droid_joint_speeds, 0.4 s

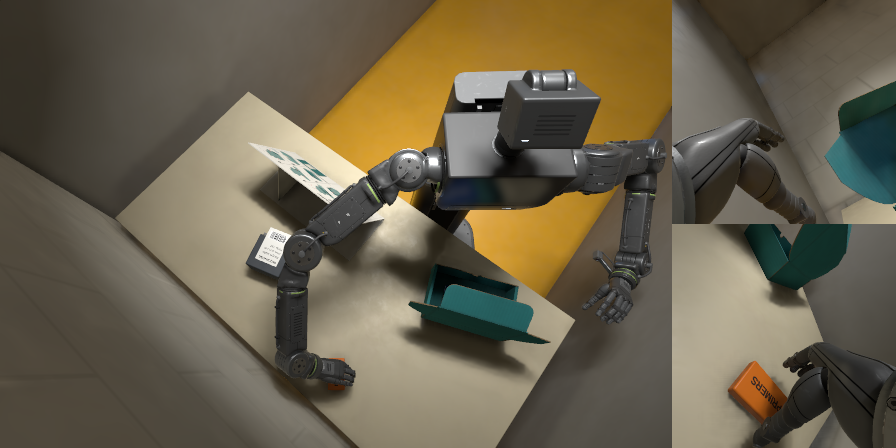R joints 63 58 -92 56 139 -60 -122, 521 -391 45, 24 3 -97, -1 100 3, 81, tips 12 -8 104, 18 85 106, 3 87 105, -11 87 102, -23 86 87. L joints -45 49 15 112 1 50 53, 356 285 201, 64 -69 -34, -32 17 -93, 81, tips 12 10 103, 18 -88 105, 3 -89 106, -10 -90 103, -24 -88 86. Torso joints 762. Base. Camera 506 -319 1264, -34 -6 -94, -2 100 -6

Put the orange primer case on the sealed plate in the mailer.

[-0.12, -0.11, 0.07, -0.19, 0.03, -0.02, -0.12, 0.00, 0.000, 0.000, 0.000, 0.000, 0.000, 0.000, 0.000, 0.000, 0.000, 0.000, 0.000, 0.000, 0.000, 0.000, 0.000, -0.01, 0.00, 0.00, 0.00, 0.00, 0.00, 0.00, 0.00, 0.000, 0.000, 0.000, 0.000, 0.000, 0.000, 0.000, 0.000, 0.000, 0.000, 0.000, 0.000, 0.000, 0.000, 0.000, 0.000, 0.000, 0.000, 0.000]
